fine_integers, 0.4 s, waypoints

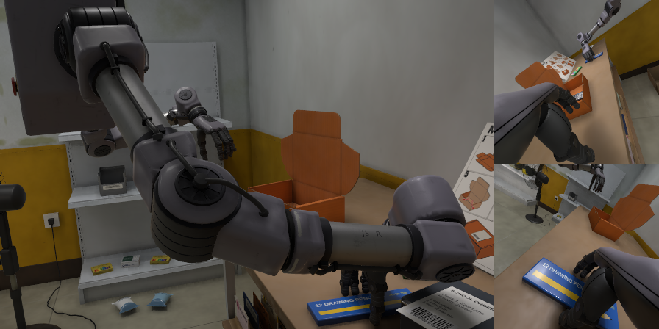R 373 -448 16, -11 4 -99, 28 96 1, 72, tips 15 3 125, 24 90 126, 5 90 125, -15 90 122, -36 86 110. L 412 256 152, 6 -17 -98, -30 94 -18, 73, tips 15 -3 125, 24 -90 126, 5 -91 126, -15 -91 122, -37 -89 109. Base. Camera -65 -916 387, 44 87 -21, 89 -46 -5
37288,-44751,1563,-4227,-29931,-359,7175,1504,333,12453,2440,8973,12562,500,9042,12504,-1464,9007,12185,-3620,8588,10998,41174,25608,15208,-4856,30578,-2715,7295,1509,-253,12452,2444,-9027,12581,500,-9068,12568,-1470,-9069,12170,-3685,-8887,10911,0,0,0

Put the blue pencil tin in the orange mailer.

37237,-44761,1425,-4239,-29922,-299,6171,1510,855,12453,2426,8428,12561,500,8544,12503,-1449,8336,12185,-3620,8388,10898,41157,25620,15194,-4858,30581,-2716,7280,1526,-305,12433,2444,-8960,12552,500,-9002,12541,-1488,-9059,12168,-3689,-9106,10900,-3,9,3
